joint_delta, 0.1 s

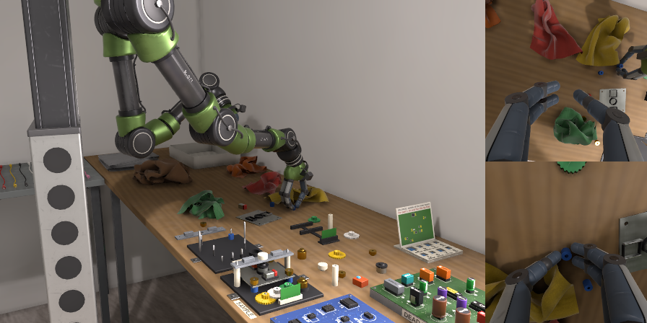R joints -33 33 49 -14 -48 -156, 609 104 820, -8 -2 -100, -96 -26 8, 14, tips 0 -16 145, 12 16 146, -12 16 146. L joints 22 -2 126 45 -106 99, 468 290 1004, 27 5 -96, 29 -96 3, 20, tips 0 20 146, 12 -18 147, -12 -18 147. Torso joints 690. Base. Camera -59 -1327 1330, 31 92 -22, 95 -32 -2

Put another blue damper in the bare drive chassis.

R500500501500500500492t500505500i500495500m500495500 L500500500500500500499t500500500i500500500m500500500
